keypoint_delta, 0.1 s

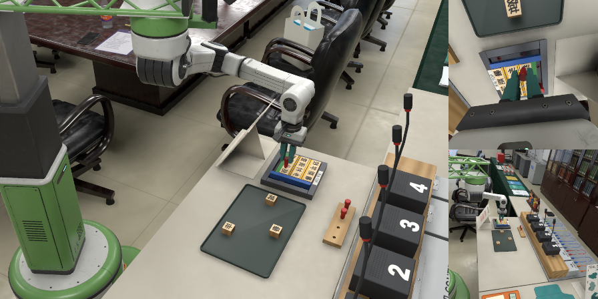R 235 934 1190, 0 100 0, -90 0 43, 18. Base. Camera 1042, 2 61 80, 100 -3 0

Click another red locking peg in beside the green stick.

R478509534484501509515500494 B500500500
